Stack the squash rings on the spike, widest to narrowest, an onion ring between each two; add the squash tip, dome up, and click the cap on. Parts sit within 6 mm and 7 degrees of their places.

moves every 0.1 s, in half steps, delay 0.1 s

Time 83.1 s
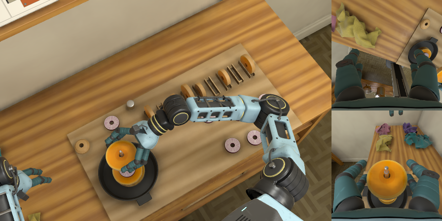C567 R467793338424547454449500586084t519450631i519550631m481552631r481449631e581789371 L406778305500600500561500579111t519566631i519434631m481434631r481566631e442736239

R503628497
R504624498
R504616498502500501500r500525500
R504600498m500473500
R504580498
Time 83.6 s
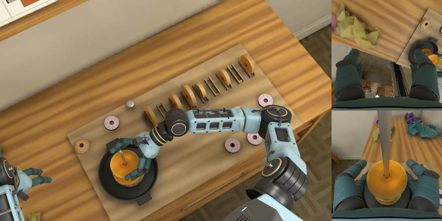C567 R467817338424547454448500586084t519450631i519550631m481552631r481448631e585797365 L406778305500600500561500579111t519566631i519434631m481434631r481566631e442736239

R503556500m500473499
R501536498m500473499r500526500
Rr500526499
Rm500472499
hold
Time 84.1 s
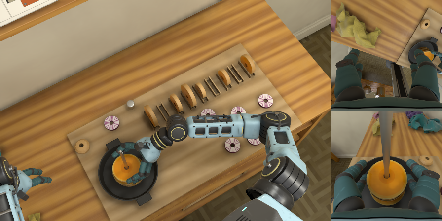C567 R467827338424547454448500586084t519450631i519550631m481551631r481449631e586800362 L406778305500600500561500579111t519566631i519434631m481434631r481566631e442736239

Rr500527499
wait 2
Rm500471499
R503498500
Rr500528499
Rm500471498
hold
Rm500470498
hold
Rr500529499
Rm500470498r500529498
hold
Re494522479
Rr500530498e492548454
Rm500469498e486568427
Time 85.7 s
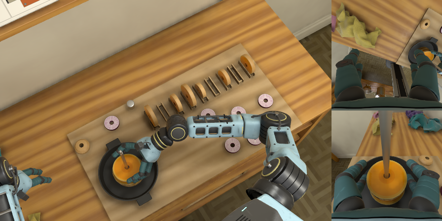C567 R467827338424547455448500586084t519450631i519550631m481551631r481449631e586801362 L406778305500600500561500579111t519566631i519434631m481434631r481566631e442736239

Re479576411
Re471576399
Re462572391
Re451564385
R503502500m500468498r500531499e453546402
